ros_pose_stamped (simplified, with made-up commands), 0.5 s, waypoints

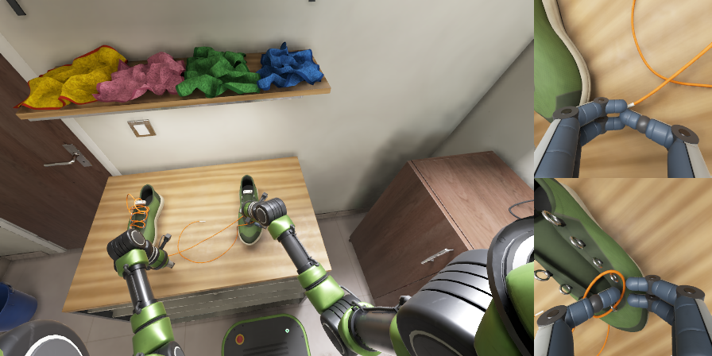R 513 -23 955, 19 -4 -98, -58 -81 -8, 7, tips 0 -12 128, 12 12 131, -12 12 131. L 430 353 911, 31 22 -93, -51 -78 -35, 0, tips 0 5 128, 12 -4 131, -12 -3 130. Base. Camera 105 -10 1785, 59 -9 -80, -15 -99 0
right_pose: {position: {x: 0.5128, y: -0.0232, z: 0.9547}, orientation: {x: -0.947, y: 0.308, z: -0.095, w: 0.010}}
right_gripper: {position: 0.0072}
right_thumb: {thumb_x: 0.0000, thumb_y: -0.0121, thumb_z: 0.1285}
right_index: {index_x: 0.0115, index_y: 0.0122, index_z: 0.1308}
right_middle: {middle_x: -0.0115, middle_y: 0.0121, middle_z: 0.1307}
left_pose: {position: {x: 0.4305, y: 0.3526, z: 0.9113}, orientation: {x: -0.937, y: 0.293, z: -0.119, w: 0.152}}
left_gripper: {position: 0.0000}
left_thumb: {thumb_x: 0.0000, thumb_y: 0.0046, thumb_z: 0.1283}
left_index: {index_x: 0.0115, index_y: -0.0038, index_z: 0.1309}
left_middle: {middle_x: -0.0115, middle_y: -0.0033, middle_z: 0.1301}
base: {forward: 0.0000, left: 0.0000, turn_left: 0.000}

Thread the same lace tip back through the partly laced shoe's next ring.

right_pose: {position: {x: 0.5125, y: -0.0237, z: 0.9516}, orientation: {x: -0.947, y: 0.308, z: -0.094, w: 0.008}}
right_gripper: {position: 0.0000}
right_thumb: {thumb_x: 0.0000, thumb_y: -0.0052, thumb_z: 0.1294}
right_index: {index_x: 0.0115, index_y: 0.0041, index_z: 0.1309}
right_middle: {middle_x: -0.0115, middle_y: 0.0040, middle_z: 0.1309}
left_pose: {position: {x: 0.4307, y: 0.3527, z: 0.9112}, orientation: {x: -0.937, y: 0.293, z: -0.119, w: 0.152}}
left_gripper: {position: 0.0001}
left_thumb: {thumb_x: 0.0000, thumb_y: 0.0030, thumb_z: 0.1275}
left_index: {index_x: 0.0115, index_y: -0.0007, index_z: 0.1287}
left_middle: {middle_x: -0.0115, middle_y: -0.0012, middle_z: 0.1287}
base: {forward: -0.0002, left: 0.0000, turn_left: 0.000}
